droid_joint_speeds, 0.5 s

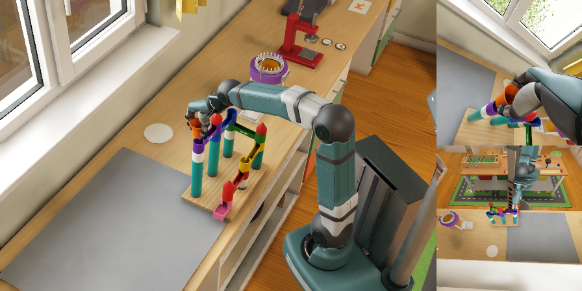R joints 75 6 109 29 4, 214 -498 339, 4 2 -100, 21 -98 -1, 30, tips 16 23 124, 22 68 125, 4 69 125. Torso joints 582. Base. Camera 854 676 1573, -37 -61 -70, -88 48 5

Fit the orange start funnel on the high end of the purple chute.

[0.02, 0.01, 0.00, 0.00, -0.01, 0.84, -0.001, -0.012, 0.002, 0.000, 0.008, 0.002, 0.001, 0.003, 0.000, 0.000, 0.000, 0.000, 0.000]
